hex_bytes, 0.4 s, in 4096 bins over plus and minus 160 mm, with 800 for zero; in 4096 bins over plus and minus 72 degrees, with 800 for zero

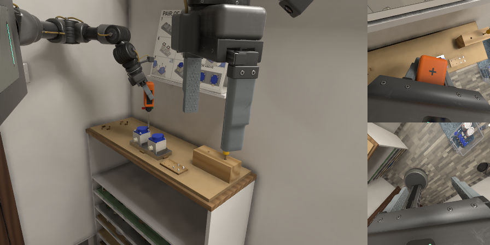R 34 103 292, 0 100 0, 32 0 -95, 110. L -136 304 1129, 48 87 14, 27 0 -96, 42. Base. Camera 570, 2 35 94, 100 -5 0

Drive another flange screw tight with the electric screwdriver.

8008008008008008000007E7804832800800800B60800800800
